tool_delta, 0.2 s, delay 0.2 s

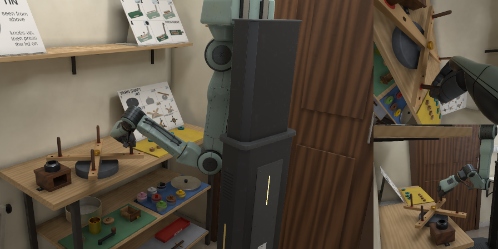R -242 560 1445, 31 73 60, -88 -1 47, 3, tips 19 40 149, 22 70 150, 8 55 75, -14 52 68. Base. Camera 1504, 1 30 95, 100 -2 0

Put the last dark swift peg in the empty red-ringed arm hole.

R500500500500500500509t501492499i499509500m500498503r500498503 B500500500
